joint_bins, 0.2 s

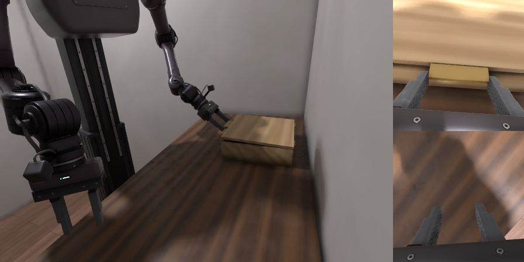R joints -18 8 2 103 -15 -77 46, 386 -271 103, 15 -9 -99, -51 -86 0, 46. L joints -46 39 -21 102 36 -13 43, 292 359 87, 75 23 -63, 30 -96 0, 80. Torso joints 946. Base. Camera 773 -336 403, -64 68 -37, 75 66 -8

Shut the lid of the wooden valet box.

128 128 128 128 128 128 128 106 132 126 127 122 124 127 130 241 128 128 128 128
